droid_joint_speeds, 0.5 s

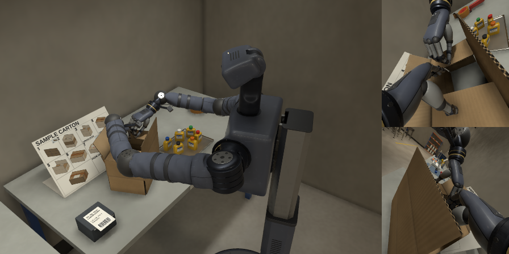R joints 45 43 -36 80 100 -61 -53, 614 -202 207, 17 34 -93, 41 83 38, 0, tips 17 52 118, 21 65 124, 4 54 123, -12 60 122, -28 62 110. L joints 80 2 -84 54 91 -54 -21, 631 -111 201, 0 0 -100, -37 93 0, 96, tips 15 10 122, 22 -106 124, 4 -106 125, -13 -107 122, -27 -102 103. Torso joints 723. Base. Camera -97 938 1088, 30 -79 -54, -94 -34 -2

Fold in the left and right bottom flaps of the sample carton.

[0.13, -0.22, -0.08, -0.15, -0.06, -0.06, -0.04, 1.00, -0.002, -0.010, 0.003, 0.000, 0.005, 0.000, -0.001, 0.002, 0.001, 0.000, 0.000, 0.000, 0.000, 0.000, 0.000, -0.02, 0.25, 0.01, 0.24, -0.08, 0.02, 0.16, 0.00, 0.002, -0.002, 0.001, 0.000, 0.000, 0.000, 0.000, 0.000, 0.000, 0.000, 0.000, 0.000, 0.000, 0.000, 0.000, 0.000, 0.000, 0.000, -0.129]
